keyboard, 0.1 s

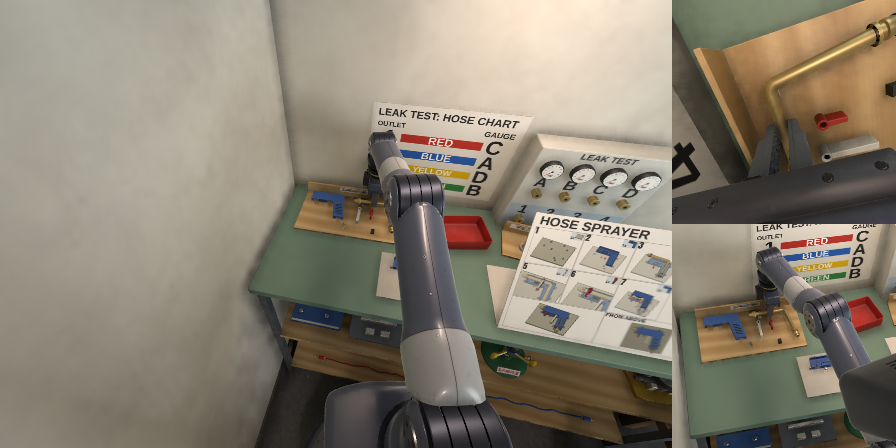R 133 675 714, 0 100 1, -20 1 -98, 12. Base. Camera 1527, 0 74 67, 100 0 0

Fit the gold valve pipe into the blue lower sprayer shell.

> d1 r7 x12
